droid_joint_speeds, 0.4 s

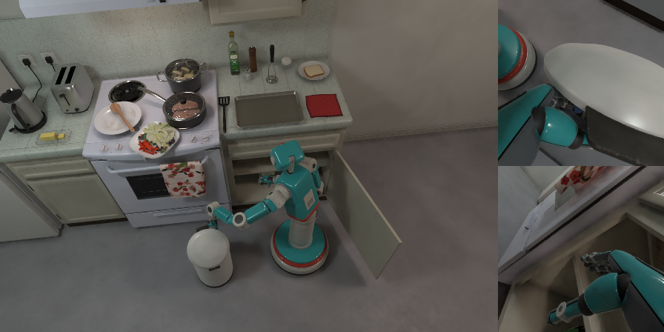R joints -5 9 -23 130 -7 -43 6, 333 -37 480, 39 14 -91, 85 31 42, 63, tips 10 -8 81, 14 70 82, 3 70 83, -8 70 80, -19 69 68. L joints 60 61 -45 70 47 -93 -139, 375 436 498, 34 67 -65, 73 24 63, 51, tips 10 -3 83, 13 -62 84, 3 -67 83, -8 -64 80, -18 -64 70. Torso joints 8. Camera -499 966 2346, 42 -45 -79, -77 -64 -5

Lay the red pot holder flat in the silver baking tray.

[0.00, 0.00, 0.00, 0.00, 0.00, 0.00, 0.00, 0.00, 0.000, 0.000, 0.000, 0.000, 0.000, 0.000, 0.000, 0.000, 0.000, 0.000, 0.000, 0.000, 0.000, 0.000, 0.000, -0.27, -0.14, -0.08, 0.60, -0.52, 0.04, 1.12, 0.25, 0.000, -0.010, -0.001, 0.002, 0.001, 0.000, 0.000, 0.014, 0.001, 0.000, 0.008, 0.000, 0.000, 0.009, 0.003, 0.000]
